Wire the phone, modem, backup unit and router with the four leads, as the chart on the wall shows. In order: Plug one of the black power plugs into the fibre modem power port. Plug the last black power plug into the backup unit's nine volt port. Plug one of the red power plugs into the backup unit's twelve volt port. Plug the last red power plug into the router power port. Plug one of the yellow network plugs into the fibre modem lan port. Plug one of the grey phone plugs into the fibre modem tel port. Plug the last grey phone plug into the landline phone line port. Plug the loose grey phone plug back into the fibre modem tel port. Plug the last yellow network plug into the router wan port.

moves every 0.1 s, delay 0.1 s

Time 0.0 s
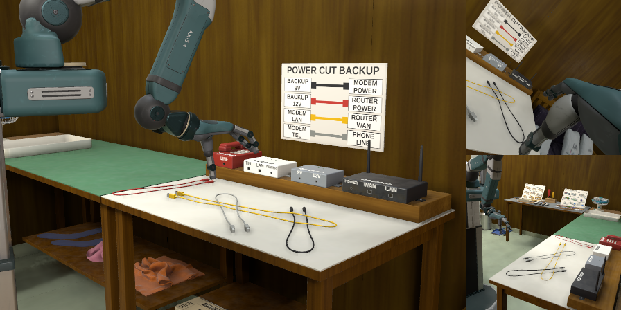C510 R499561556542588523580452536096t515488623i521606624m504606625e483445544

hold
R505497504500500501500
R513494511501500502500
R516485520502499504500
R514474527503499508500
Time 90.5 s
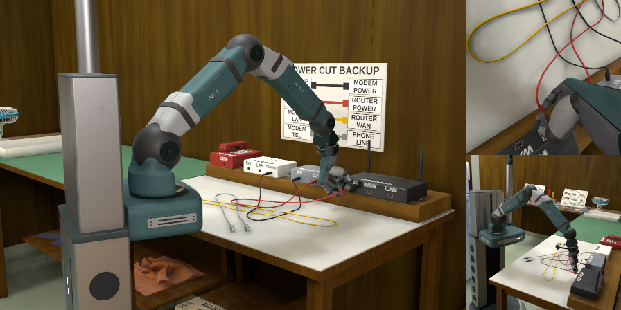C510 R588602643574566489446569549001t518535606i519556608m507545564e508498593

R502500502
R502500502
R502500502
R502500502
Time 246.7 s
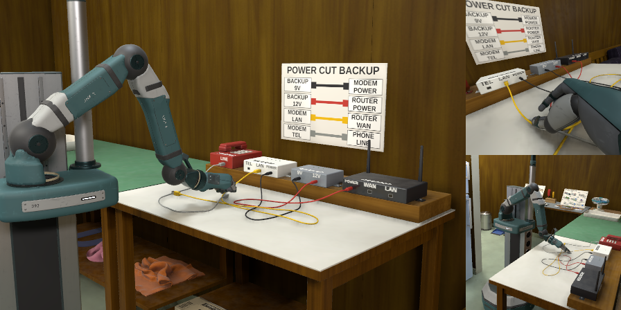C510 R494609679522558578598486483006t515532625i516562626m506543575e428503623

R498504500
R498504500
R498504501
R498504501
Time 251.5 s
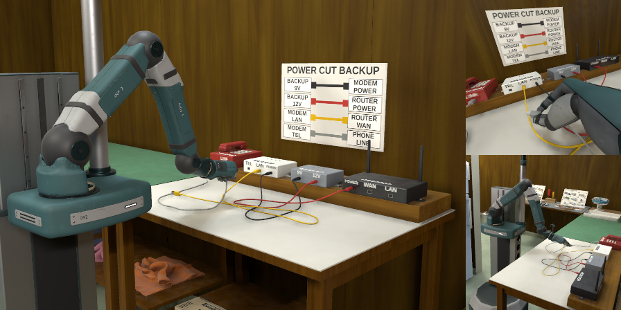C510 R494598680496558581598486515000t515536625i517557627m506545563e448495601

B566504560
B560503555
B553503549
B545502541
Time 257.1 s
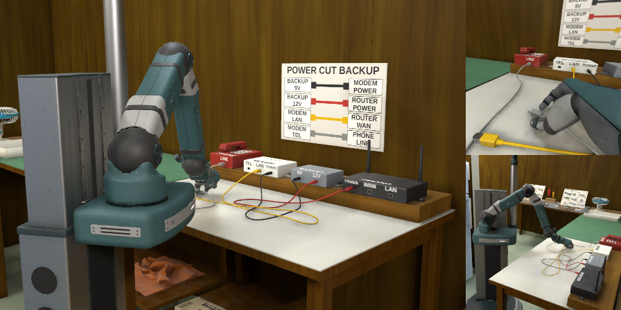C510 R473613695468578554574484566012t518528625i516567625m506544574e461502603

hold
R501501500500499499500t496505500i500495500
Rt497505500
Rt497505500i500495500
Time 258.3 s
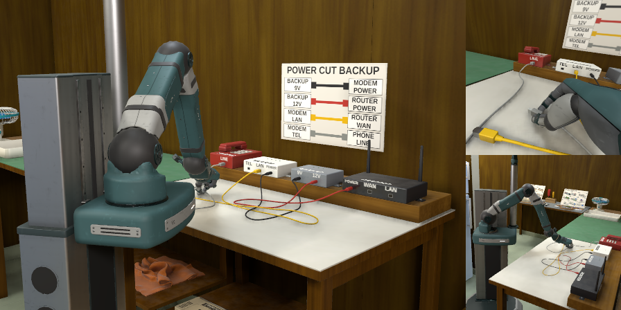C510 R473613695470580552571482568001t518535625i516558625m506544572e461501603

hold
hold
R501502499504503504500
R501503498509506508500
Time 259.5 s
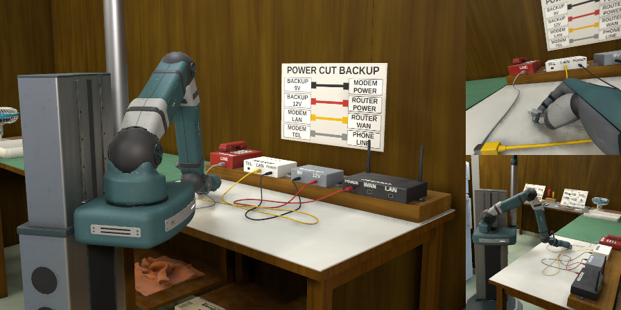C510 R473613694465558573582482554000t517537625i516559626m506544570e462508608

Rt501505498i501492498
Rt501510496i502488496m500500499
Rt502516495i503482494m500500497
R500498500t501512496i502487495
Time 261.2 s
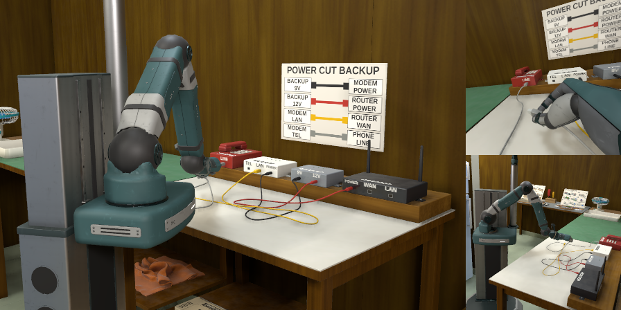C510 R473599694465558574583482554000t517536625i516558626m507544564e461497600

hold
hold
R502500501500503506500
R505500503501506513500
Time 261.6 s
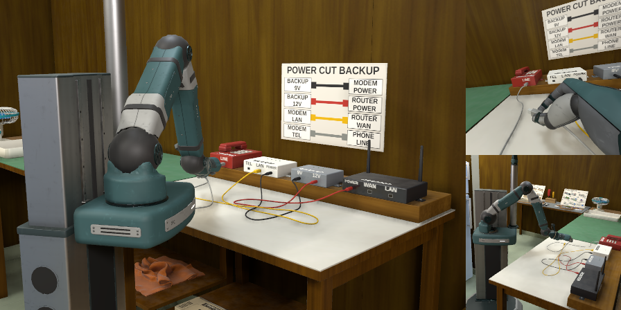C510 R473599694464557574583483553000t517537625i516558626m507544564e461497600

R508501505502509519500
R510501506503511524500
R511501506503513527500
R512502506503514529500t502509497i502489496m500501499
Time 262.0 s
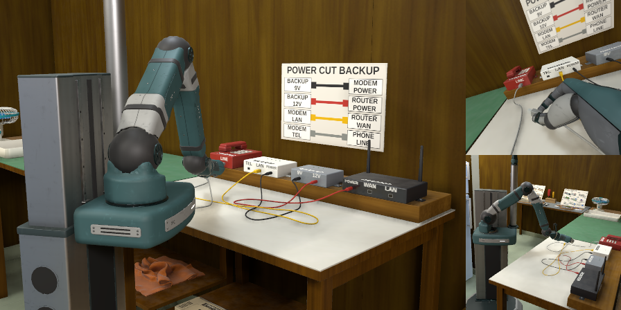C510 R476598697460543581591507541000t517537625i516558626m507544564e462499601

R513501507504515529500t502511496i502487495
R513501507504515529500t501513495i502486495
R512501507503515530500t501515495i502486495
R512501508503516530500t502517494i503485494
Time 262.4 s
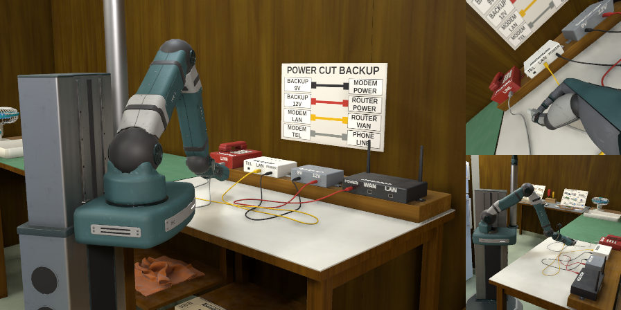C510 R481598700463522590587544524000t518537625i516557626m507545563e463501602

R512501508504516529500i503484494
R512501508504516528500
R511501508504516529500
R511501509503517529500
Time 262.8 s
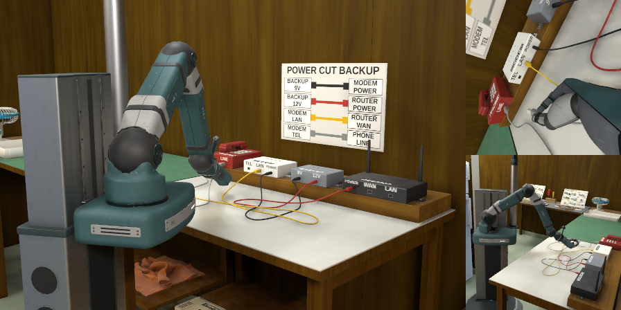C510 R486598704479505598565576510000t518537625i516557626m507545563e463502603

R512501510503517528500
R513501511503517527500
R514502512503516524500
R514502513502514520500
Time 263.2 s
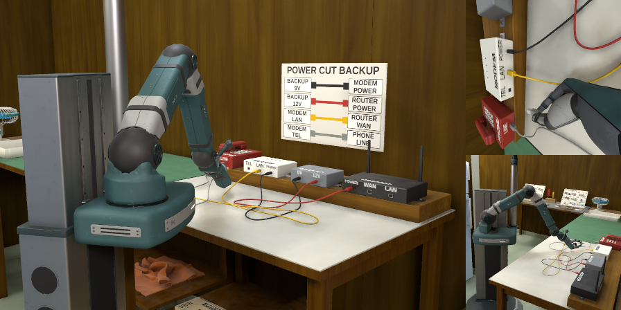C510 R492598709504496600531595502000t518537625i516557626m507545563e464504605

R513503513501510514500
R512503511501507509500t501514495i502486495
R507502506501504505500t501510497i501491497m500500499
R503501502t501508498i501492498
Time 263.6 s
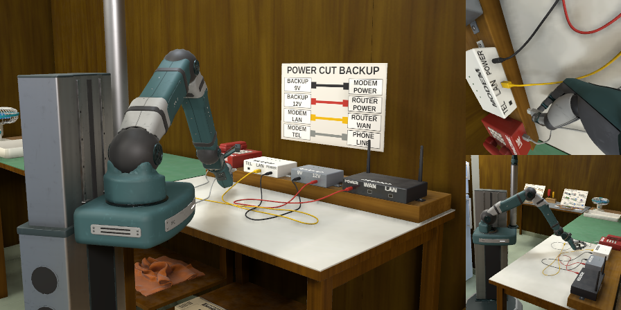C510 R498600714518496598513599502000t518537625i516557626m507545563e465507606

Rm500499500
Rm500500501
Ri501491497
hold
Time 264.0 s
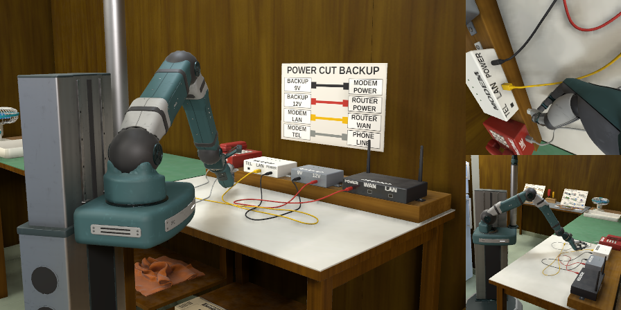C510 R498600714519496598513599502000t518537625i516558626m507545563e465507607

hold
R504500503498499499500t501509497i501491497
R509500506497499497500
R513500510497498495500t498510497i502490497m500500499
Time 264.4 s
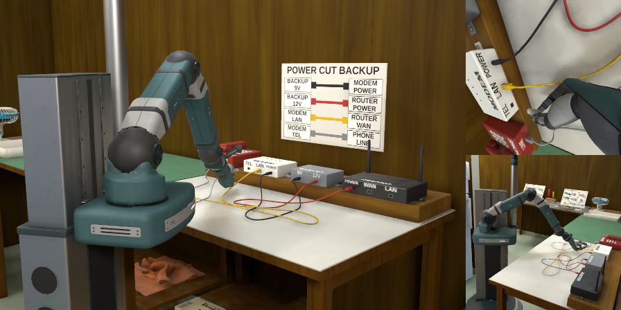C510 R499600715518498598514599500000t518536625i516558626m507545563e466508607

R516500512496498495500
R516501511496498495500
R515500510497498496500
R511500508498499497500
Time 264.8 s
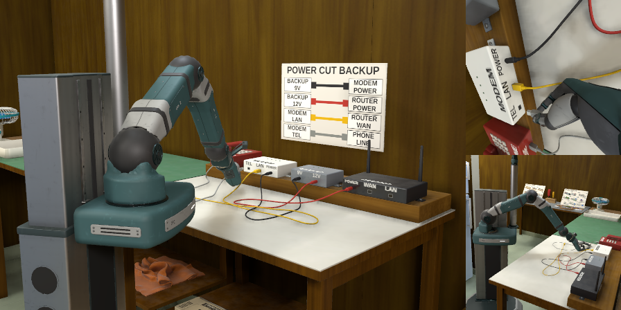C510 R505600720515501599521598495000t515537625i516558626m507545563e469512608

R507500506499500499500
hold
hold
R501499500
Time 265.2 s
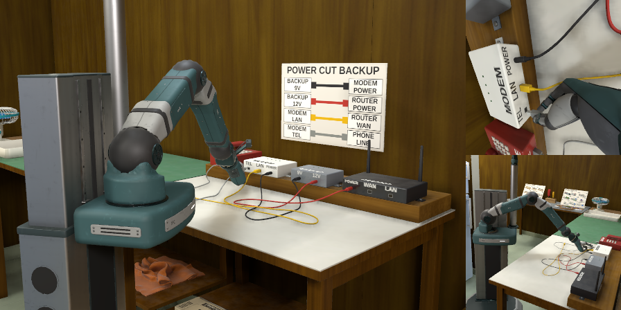C510 R508600722514503599522597494000t515537625i517558626m507545563e469514609

hold
hold
hold
R500501500502501502500
R500502501504503503500
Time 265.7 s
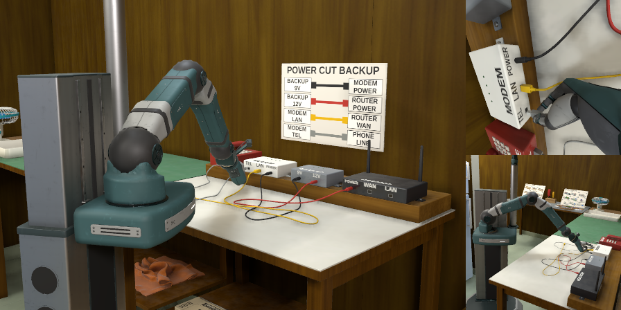C510 R508600722515502599522597494000t515537625i517558626m507545563e469514609

R499503502505504505500
R499503502505504505500
R500502502504504504500
R500501501503503503500
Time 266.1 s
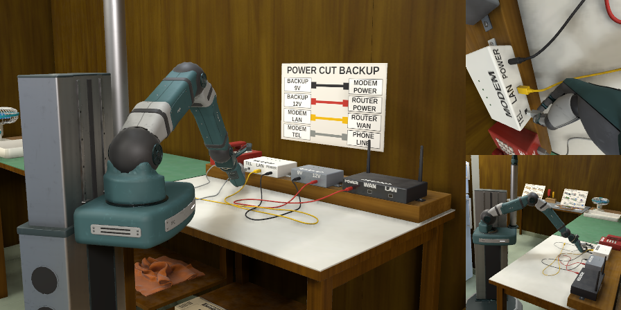C510 R508601722520497598515599500000t515537625i517558626m507545563e469516610

R500501501502501502500
hold
R500500500
R500499499500500500500
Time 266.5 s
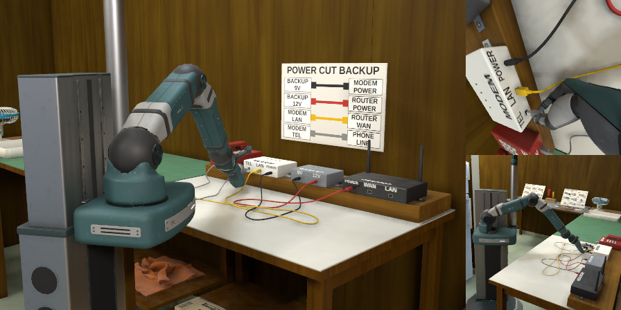C510 R508602723522495597513599502000t515537625i517558626m507545563e469516610

hold
R500500500
hold
R500500500
hold
R501499500
R502499501
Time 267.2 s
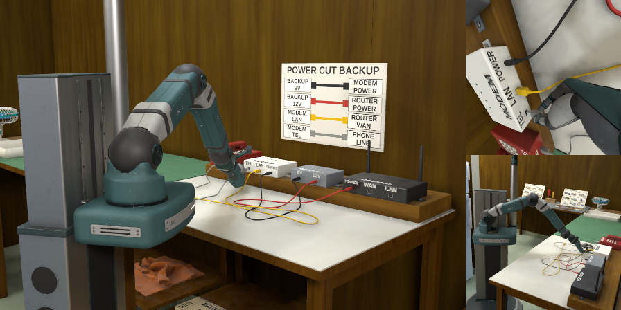C510 R508602723522495597513599502000t515537625i517558626m507545563e469516610

R503500502
R502500502
R502499502
R503498502t501512496i501488496
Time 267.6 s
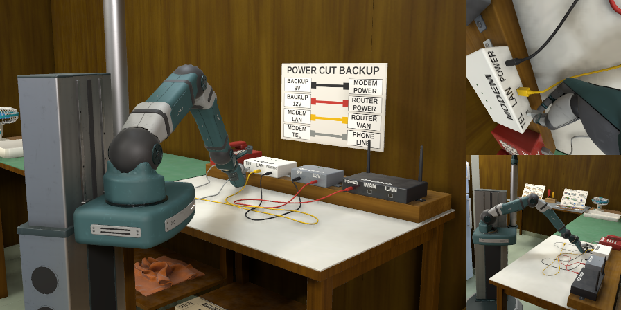C510 R509602723522496597513599501000t515537625i516558626m507545563e470517610

Rt502514496i502486495
Rt502515495i502485494
Rt503517494i503483493
Rt503518493i503481492
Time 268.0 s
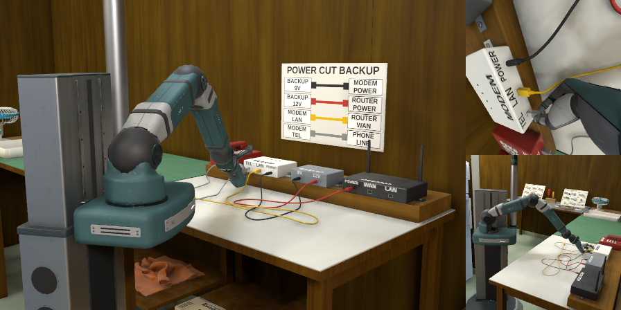C510 R509602723522496597513599501000t514537625i516558626m507545563e470517610

Rt503519493
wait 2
R501499501
R500498500
hold
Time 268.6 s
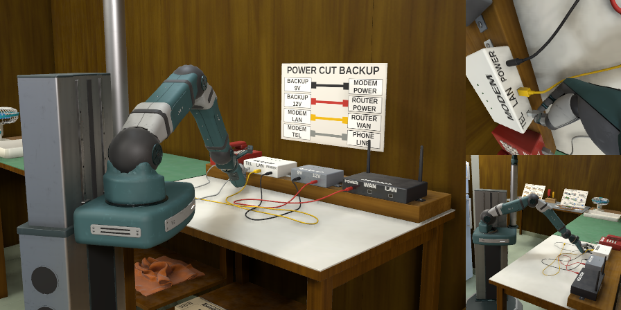C510 R509602723522496597513599501000t514538624i516558626m507545563e470517610

hold
R501498501
R502498501
R503497501
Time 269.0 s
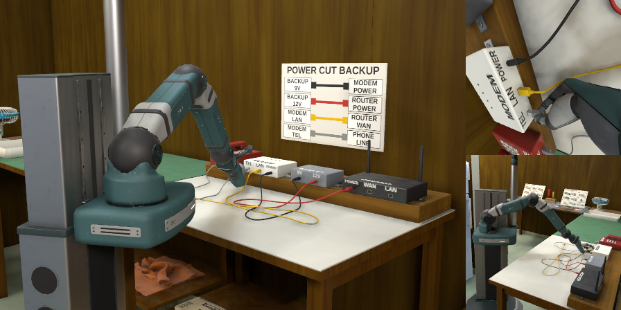C510 R509601723522496597513599501000t514538624i516558626m507545563e470516610

R503497501
R503497502
R504497502
R504497502501500500500
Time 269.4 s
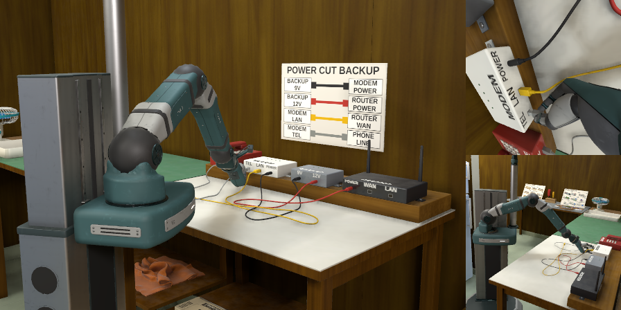C510 R509601723522496597513599501000t513538624i516558626m507545563e470516610

hold
hold
hold
R500498500
R498500499t503516494i503482493
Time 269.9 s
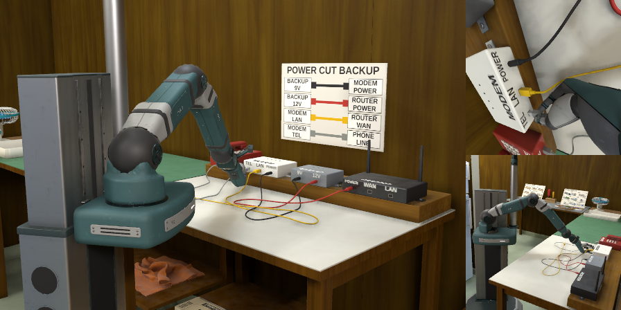C510 R509601723522496597513599502000t514538624i516558626m507545563e470516610

R498501498503500499500t503515495i503483494
R498502498505500498500t502514496i503484495
R498501498504500499500t502509497i502489497
Rt501507498i501493498m500500501
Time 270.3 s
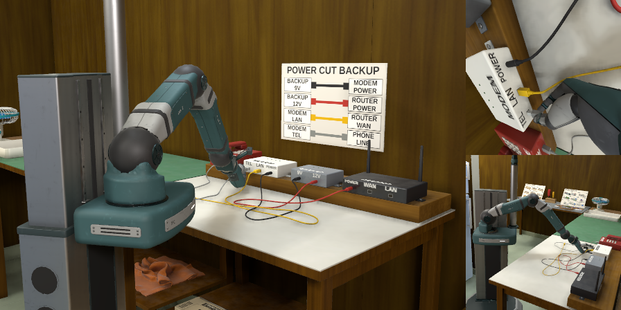C510 R509601723522491597514599506000t514537625i516558626m507545563e470517610

R499500499m500499502
Ri501492498m500499503
hold
hold
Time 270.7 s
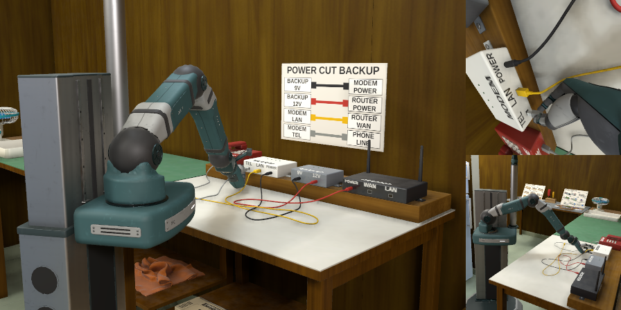C510 R509601723522490597514599506000t514537625i516558627m507544565e470517610

Rm500500501
R500501499
R501501499
R501501500
R501500501
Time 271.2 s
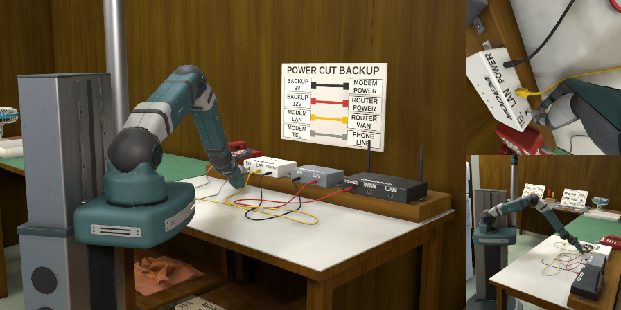C510 R509602722522490597514599506000t514537625i516558627m507544566e470517611

R501500501
R502499502
R503499502
R502499502
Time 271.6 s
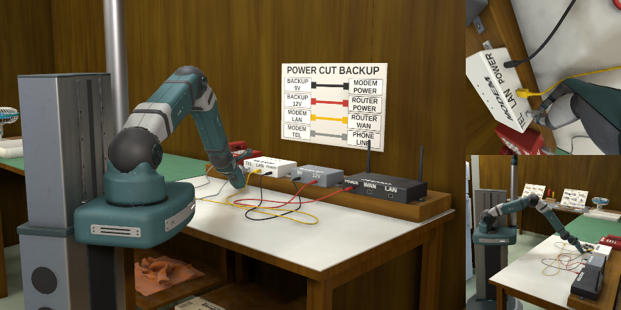C510 R509602723522491597514599506000t514537625i516558627m507544566e470518611

R502498502t502508498i501491497
R502498502t502509497i501490496
R500500499t502511497i502488496m500500498
Rm500501498
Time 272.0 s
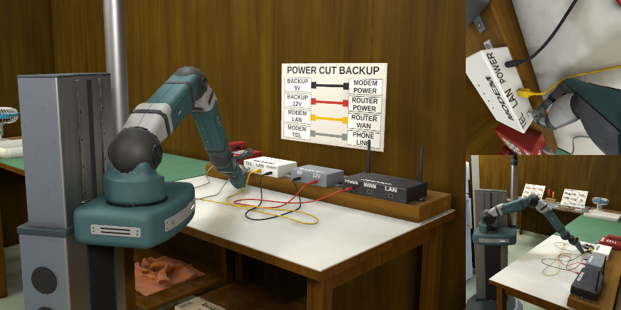C510 R509602723523491597514599506000t514537625i516558626m507544566e470518611

R500500500m500501498
Rm500501498
hold
hold
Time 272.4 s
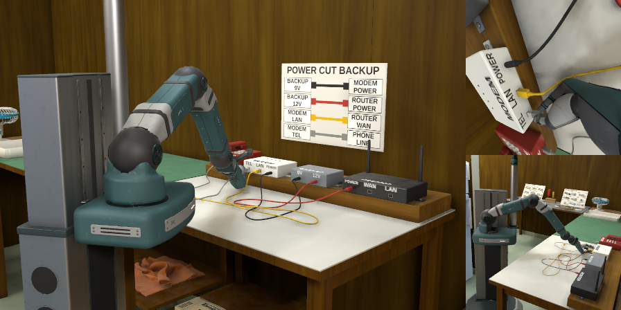C510 R509602723522490597514599506000t514537625i516558626m507545563e470518611

Rt502508497i501491497m500499500
R500499500t502510497i501489497m500499501
R500499499t501509497i501490497
Rt501508498i501491497m500500501
R500499500m500500501
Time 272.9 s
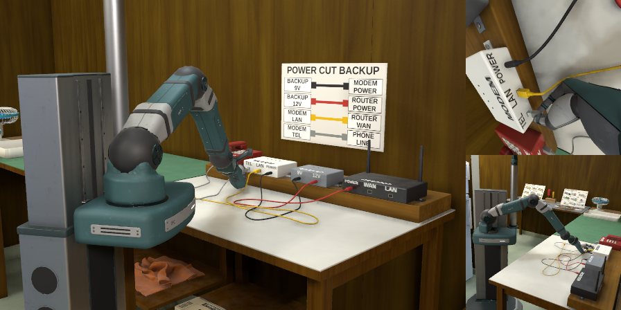C510 R509602723523490597514599506000t514537625i516558626m507544564e470517611

R501499501m500500502
R502499502
R502499502500500500500
R503499502t502510497i502490497
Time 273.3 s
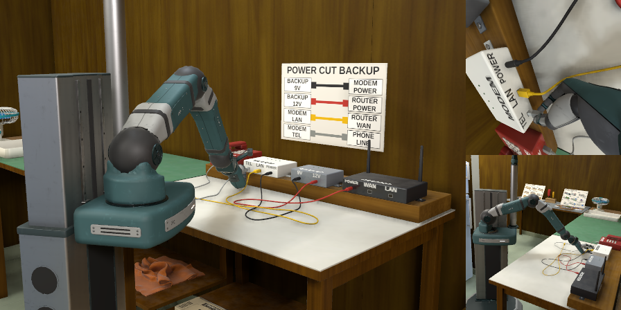C510 R509602723523491597514599506000t514537625i516558626m507544566e470518611

R503498503t502511497i502488497m500500499
R500500500t503513496i502487496m500500498
Rt503513496i502486495
Rt502514496m500500498
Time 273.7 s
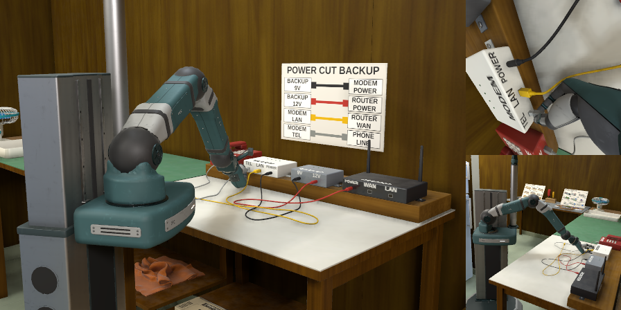C510 R510602723523490597514599506000t514537625i516558627m507545564e470518611

hold
hold
hold
Rt503513496
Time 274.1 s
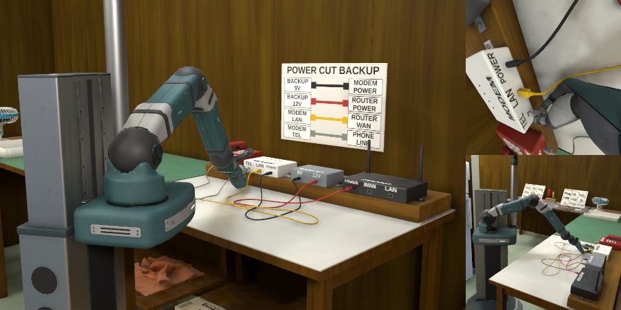C510 R510602723523490597514599506000t513537625i516557626m507545563e470518611

R499500499t502509497i501491497
R498500498m500500501
hold
Rm500500502
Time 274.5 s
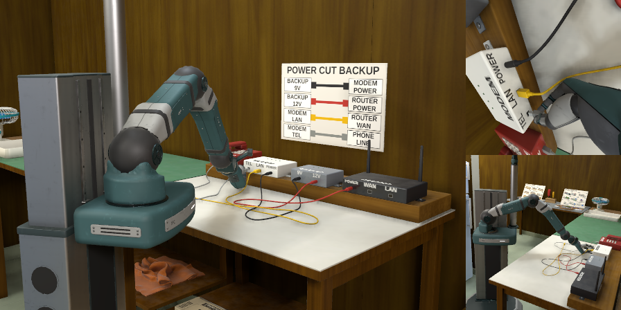C510 R509602723522491597514599506000t513537625i516558626m507545564e470518611

hold
hold
R500499500
R501498500
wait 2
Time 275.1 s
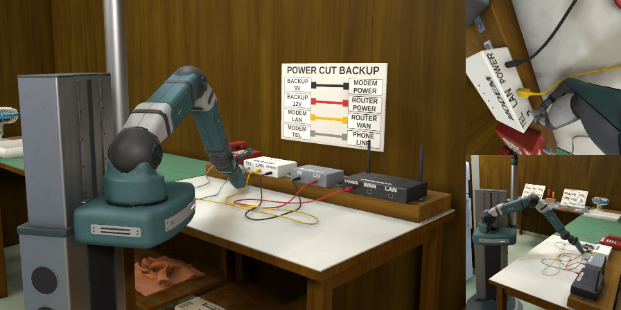C510 R509601723523491597514599506000t513537625i516558626m507545565e470517611

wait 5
R501500501
hold
R501500501
R501500501
R501500501
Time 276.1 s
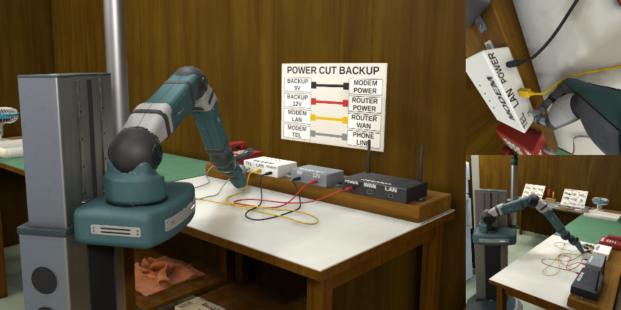C510 R510602724523491597514599506000t513537625i516558626m507545565e470518611

R502499501
R502499502t503511497i502489497
R502498502500500500500t503512497i502488496m500500499
R500500500t503513496i502486495m500500498
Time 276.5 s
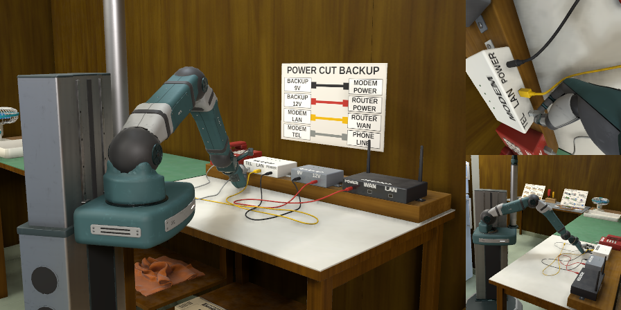C510 R510602724523491597514599506000t513537625i516558626m507545565e470518611

Rt503513496
hold
hold
hold
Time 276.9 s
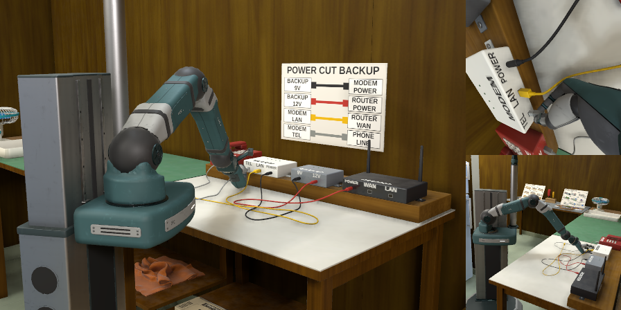C510 R510602724523491597514599506000t513537625i516558626m507545563e470518611

hold
Rt503515495i503484495
R501499500t503516495i503483494
R501498500
hold
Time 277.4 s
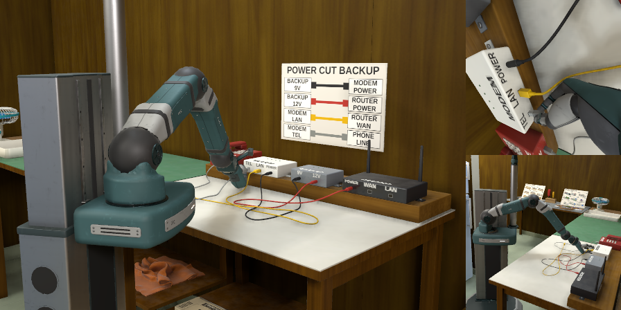C510 R510602724523491597514599506000t513538625i516558627m507545563e470518611

hold
R501498501
hold
R502498502
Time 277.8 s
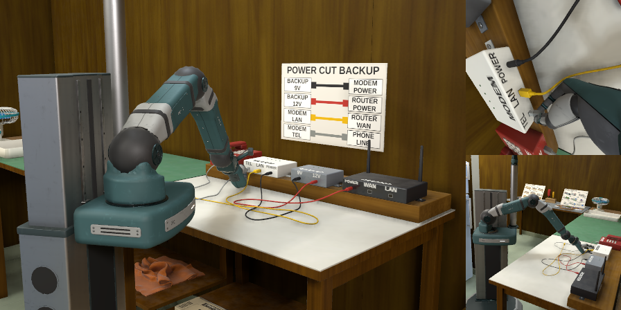C510 R510601724523491597514599506000t513538625i516558627m507545563e470518611

hold
hold
hold
hold
R501498501
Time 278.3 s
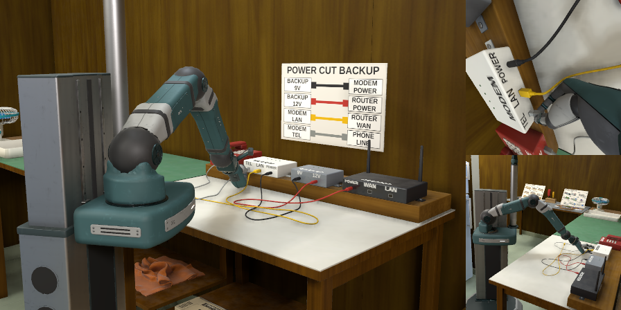C510 R510602724523491597514599506000t513538625i516558627m507545563e470518611

R501498500
R500498500
hold
R500498500
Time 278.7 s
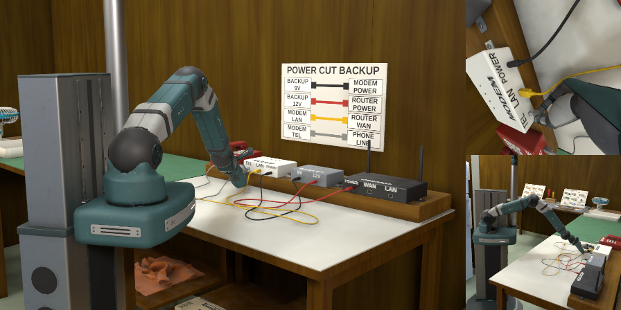C510 R510601724523491597514599506000t513538625i516558627m507545563e470518611

hold
hold
hold
hold
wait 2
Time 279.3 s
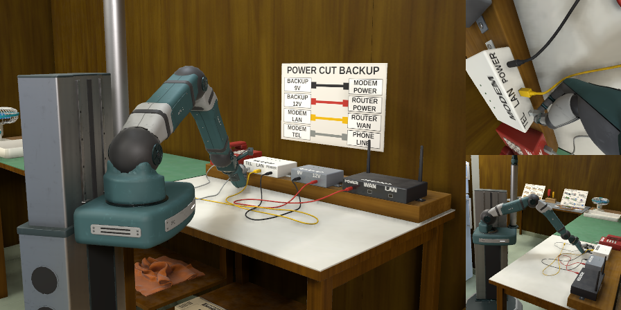C510 R510601723523491597514599506000t513538625i516558627m507545563e470517611

R500499499
R500498499
hold
hold
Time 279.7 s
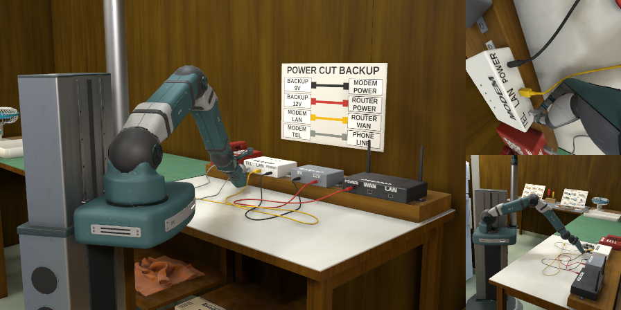C510 R510601723523491597514599506000t514537625i516558626m507545563e470517610

hold
Rt502512496i502487496
Rt502509497i502490497
Rm500500501
